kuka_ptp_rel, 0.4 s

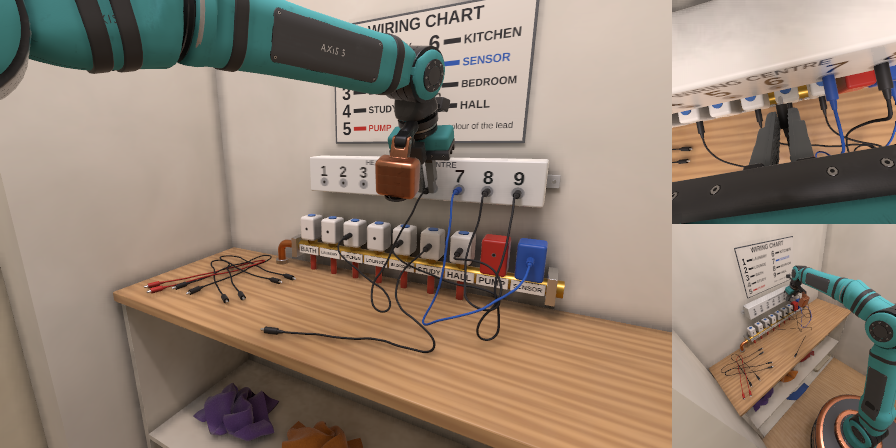R joints 25 12 82 10 59 158, 817 -314 256, 46 -5 -88, -10 -100 0, 11. Camera 80 -456 366, 88 41 -25, 42 -91 -2

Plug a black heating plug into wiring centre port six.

PTP_REL {A1 -0.27, A2 0.81, A3 -0.98, A4 -0.14, A5 -0.22, A6 0.56}
GRIP(0.0)
